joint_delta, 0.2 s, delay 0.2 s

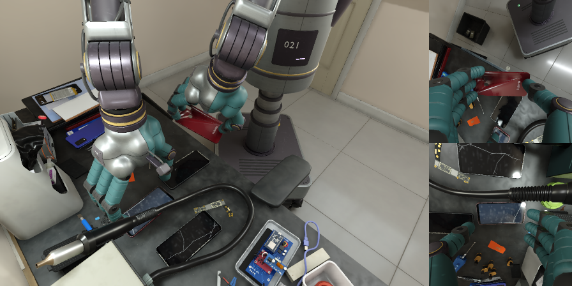R joints 40 60 23 79 -58 45 55, 732 -501 78, 4 -2 -100, 74 -67 4, 130, tips 0 -81 232, 37 76 235, 0 77 235, -37 78 235. L joints -46 81 -23 73 -142 -61 81, 498 -341 141, -45 -19 -87, 28 90 -34, 118, tips 0 71 232, 37 -50 233, 0 -76 235, -37 -76 234. Torso joints 217. Camera 1115 -335 646, -71 4 -71, 0 100 5

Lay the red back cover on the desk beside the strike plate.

R488350425699414374670499t500501500i500500500m500500500r500500500 L428502478529499562475485t500467495i500500500m500522498r500522498
